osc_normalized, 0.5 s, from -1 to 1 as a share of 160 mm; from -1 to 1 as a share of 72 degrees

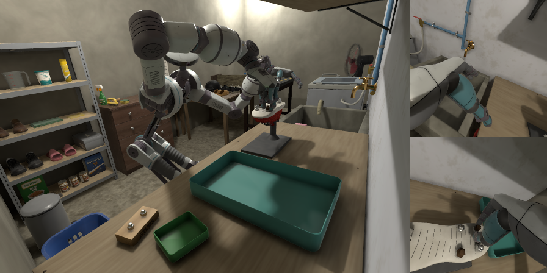R 663 -299 224, 1 2 -100, 64 -77 -1, 10, tips 21 36 153, 23 80 155, 8 55 88. L 796 209 222, 19 -71 -68, -97 -23 -3, 119, tips 21 13 152, 30 -130 154, 6 -130 154. Camera 648 -1240 467, -27 89 -37, 96 25 -8

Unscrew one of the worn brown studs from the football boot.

[-0.008, 0.007, -0.004, 0.004, 0.001, -0.623, 0.93, -0.001, 0.026, 0.000, 0.000, -0.032, 0.002, 0.000, -0.004, 0.020, 0.000, 0.001, 0.000, 0.000, 0.000, 0.000, -1.00, 0.000, 0.000, 0.000, 0.000, 0.000, 0.000, 0.000, 0.000, 0.000]
